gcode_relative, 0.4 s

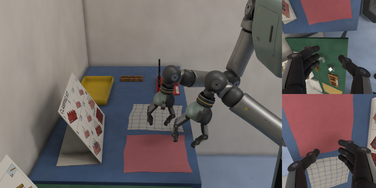R 528 -73 965, 22 0 -98, 97 -9 21, 49, tips 0 -34 145, 23 33 146, 0 33 146, -23 32 147. L 457 222 1060, 40 8 -91, -89 27 -37, 49, tips 0 34 145, 23 -33 147, 0 -33 146, -23 -32 146. Base. Camera 632 1168 1699, -2 -90 -43, -100 3 -2

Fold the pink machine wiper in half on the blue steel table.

T1 G91 G1 X13.1 Y-36.9 Z-59.7 A-0.2 B10.0 C1.3 S50.0
T2 G91 G1 X17.8 Y-38.7 Z-51.0 A4.1 B-1.1 C8.1 S50.2
